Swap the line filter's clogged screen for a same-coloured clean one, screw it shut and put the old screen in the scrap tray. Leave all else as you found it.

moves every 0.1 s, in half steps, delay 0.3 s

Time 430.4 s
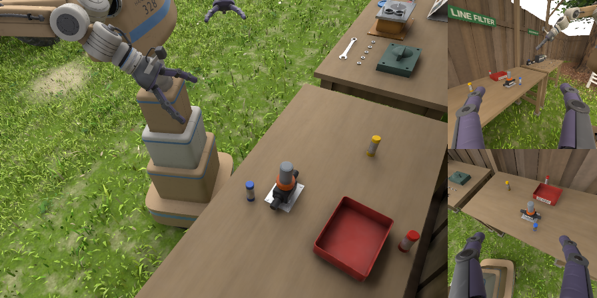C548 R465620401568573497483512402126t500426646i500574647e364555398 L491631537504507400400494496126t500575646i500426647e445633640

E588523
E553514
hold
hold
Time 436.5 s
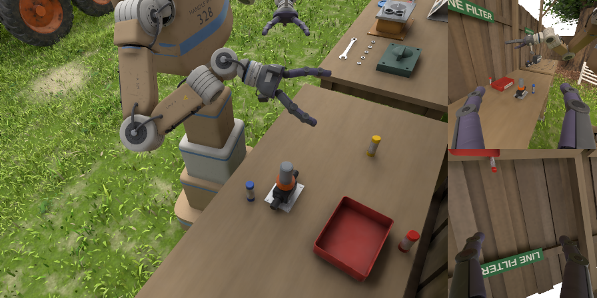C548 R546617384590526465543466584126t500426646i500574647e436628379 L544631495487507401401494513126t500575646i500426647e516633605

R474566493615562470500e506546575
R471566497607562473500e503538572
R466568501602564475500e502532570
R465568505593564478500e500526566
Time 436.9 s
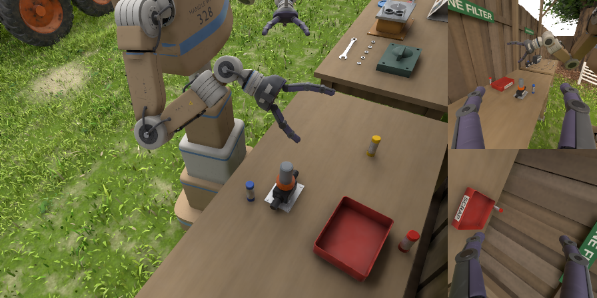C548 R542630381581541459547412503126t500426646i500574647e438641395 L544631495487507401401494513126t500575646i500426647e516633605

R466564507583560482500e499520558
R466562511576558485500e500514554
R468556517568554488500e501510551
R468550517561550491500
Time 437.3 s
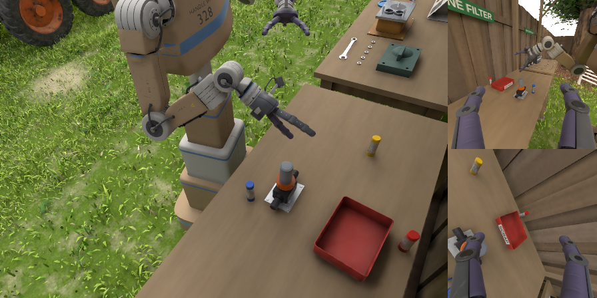C548 R536645382571558460514432428126t500426646i500574647e438648411 L544631495487507401401494513126t500575646i500426647e516633605

R471544518554544494500
R474536517543538496500e500504526
R479528513533532498500e496502517
R482522509525524499500e497502514
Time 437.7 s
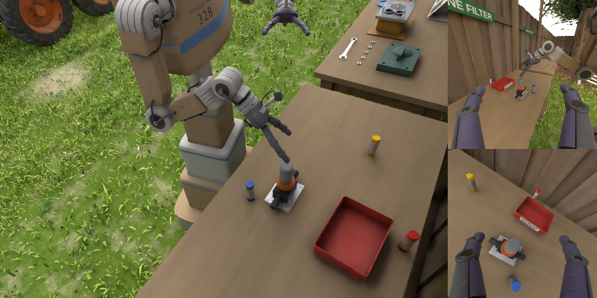C548 R529658386562571466477475406126t500426646i500574647e438651424 L544631495487507401401494513126t500575646i500426647e516633605

R488514507517516500500e501500513
R493506505508508499500e500500506
R496500501502504499500
hold
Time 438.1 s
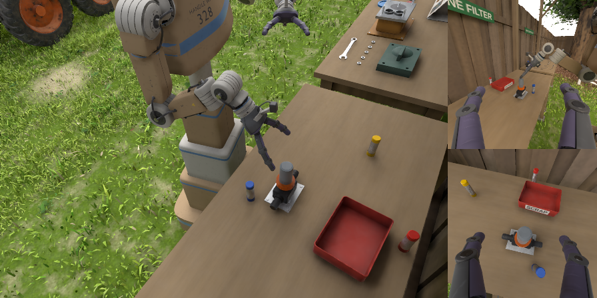C548 R525664389556577471457498410126t500426646i500574647e438652429 L544631495487507401401494513126t500575646i500426647e516633605

hold
hold
hold
hold
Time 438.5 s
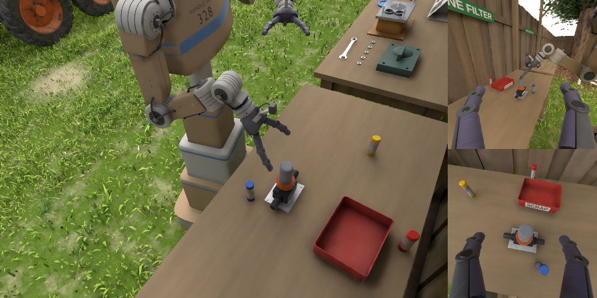C548 R525665390556578471454500411126t500426646i500574647e437652429 L544631495487507401401494513126t500575646i500426647e516633605

R496496500
hold
R496496500
hold
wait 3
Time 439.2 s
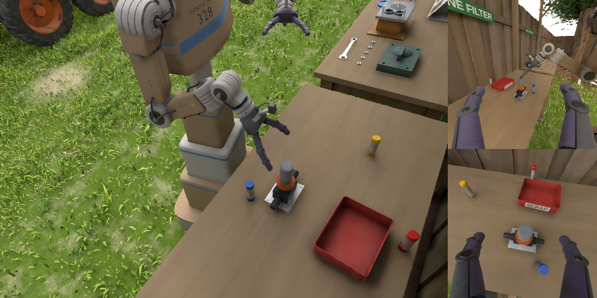C548 R524664390556578471454500411126t500426646i500574647e437652429 L544631495487507401401494513126t500575646i500426647e516633605

hold
R499502498504504500500t500512500i500488500
R502506495511510500500
R506512493519520503500t500511499i500489499
R508518493524528506500t500507499i500490499
R510524487528536506500t500506500i500489500
R512528487533542506500t500506500i500488500
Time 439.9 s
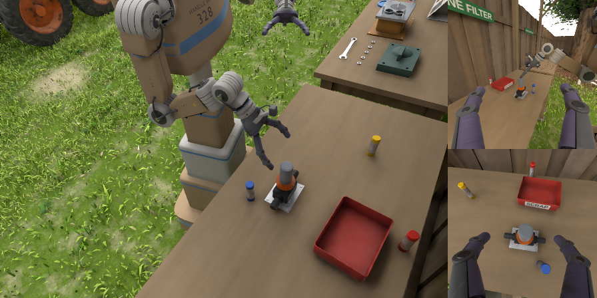C548 R525665389554579473450504414109t500437646i500563647e439652430 L544631495487507401401494513126t500575646i500426647e516633605

R512528487533546508500t500506500i500488500
R513528489532546509500t500507500i500495500
R513528489530546510500t500507500i500495500
R511528489528548511500t500508500i500497500
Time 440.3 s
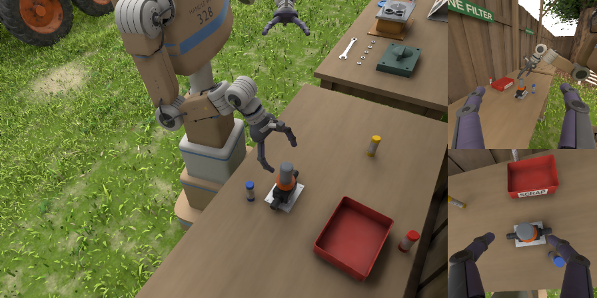C548 R528672387543587477428518433089t500444646i500550647e446651424 L544631495487507401401494513126t500575646i500426647e516633605

R509528490526552511500t500499500i500495500
R505530491524554512500t500508500i500481498
R502530495523554510500t500502500i500499500
R501530497521556509500t500503500
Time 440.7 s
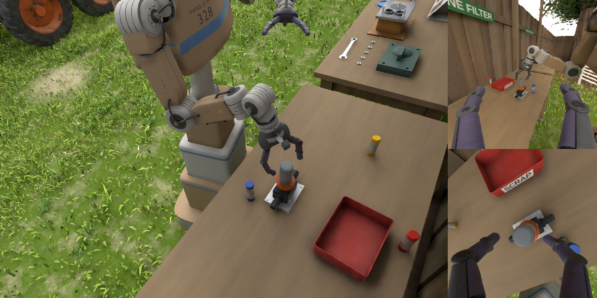C548 R530679385529594484408523467074t500453646i500544647e455649419 L544631495487507401401494513126t500575646i500426647e516633605

R500530500519556510500t500501500i500509501
R499530498518556512500t500501500
R500528500515556511500
R500526500511554513500
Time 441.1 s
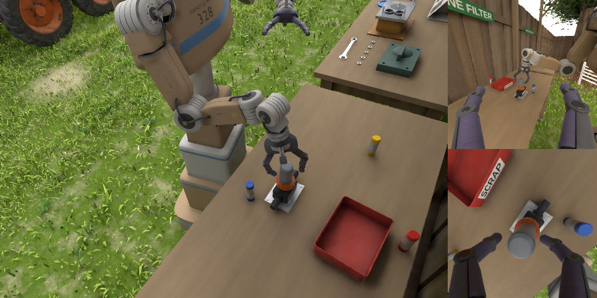C548 R531686384517598491402517510068t500456646i500540647e462646416 L544631495487507401401494513126t500575646i500426647e516633605

R497524499508548510500
R497522499507542508500
R498520501504536505500e530486501
R498514501501528504500e530484501
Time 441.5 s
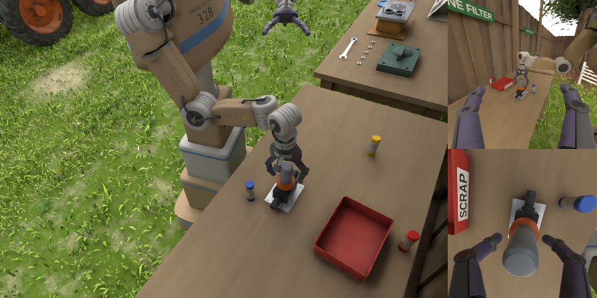C548 R531692384505600497413506549069t500457646i500543647e469643414 L544631495487507401401494513126t500575646i500426647e516633605

R498510501501520504500t500505499i500492499e522488502
R498504501501512502500t500505500i500495500e516492502
R497502499500506500500t500505500i500495500
R497498499t500505500i500495500
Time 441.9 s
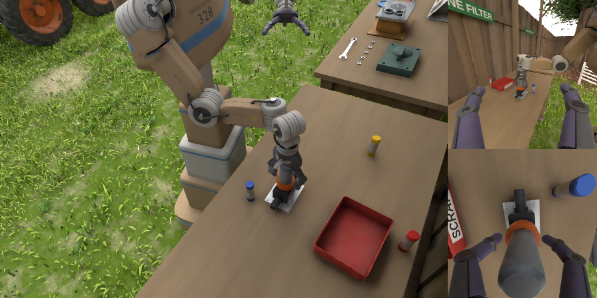C548 R531696384501600499428501569069t500457646i500543647e474640414 L544631495487507401401494513126t500575646i500426647e516633605

Rt500505500i500495500
Rt500505500i500495500
Ri500493499
Rt500514497i500478495
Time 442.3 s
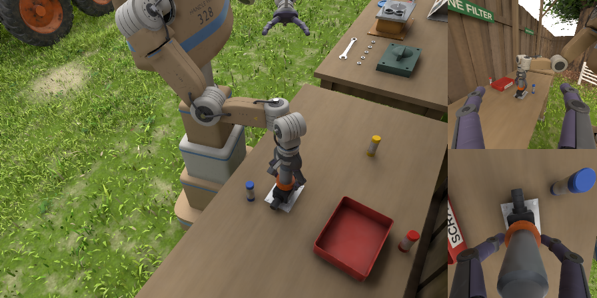C548 R531697384501600500431501572056t500464646i500536647e476639414 L544631495487507401401494513126t500575646i500426647e516633605

Rt500524493i500464488
Rt500528491i500459484
R497496499500492500500t500529491i500459484
R497496499500450500500i500459484
R496496500500406500500
R496496500500382500500
R495496498500378500500
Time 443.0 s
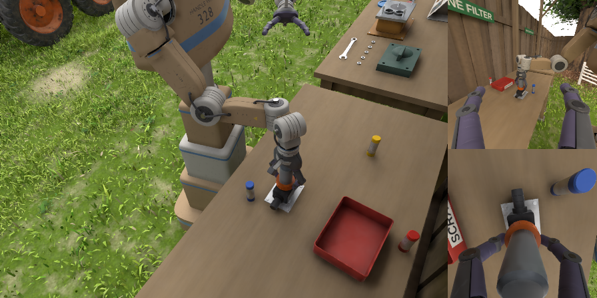C548 R531697384500600500426500568051t500467646i500534646e475640414 L544631495487507401401494513126t500575646i500426647e516633605

R495496498500378500500
R495496498502378499500t500526491i500461485
R495496498502380499500t500524493i500464488
R497496497500378500500t500523494i500466489
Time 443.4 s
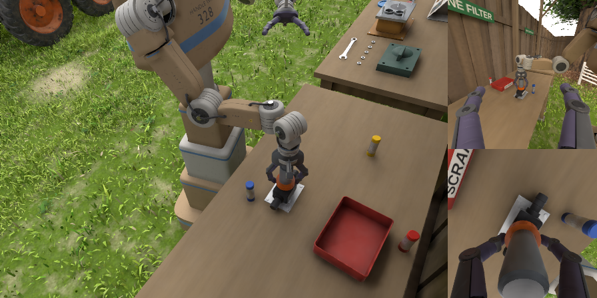C548 R531697384500600500400500501051t500467646i500534646e473641415 L544631495487507401401494513126t500575646i500426647e516633605

R497496497499376498500t500522494i500468490
R497496497501378497500t500521494
R497496499500378500500i500469491
R499496498500376500500t500520495i500470491
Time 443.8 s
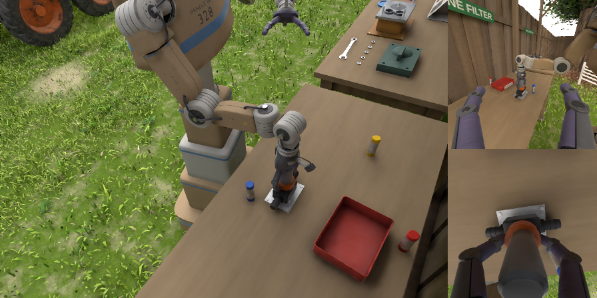C548 R531697384499600500437500422051t500467646i500534646e471642416 L544631495487507401401494513126t500575646i500426647e516633605

R499496498500378500500
R497496499502378499500
R498496501502380499500
R498496501500378500500
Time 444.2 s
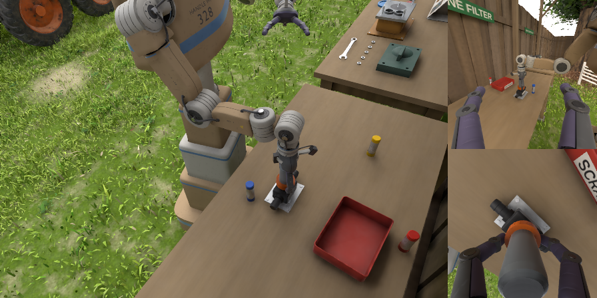C548 R530697384500600500521500402051t500466646i500534646e471643416 L544631495487507401401494513126t500575646i500426647e516633605

R498496501500378500500
R498496501500378500500
R498496501500378500500
R496496501500378500500
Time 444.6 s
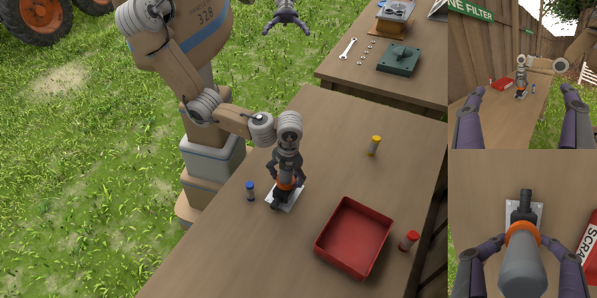C548 R530697383500600500590500456051t500466646i500534646e472642416 L544631495487507401401494513126t500575646i500426647e516633605

R496496501502380499500e521480477
R496496501503376501500
R496496501501376502500e515482477
R496496501500380500500e505494491
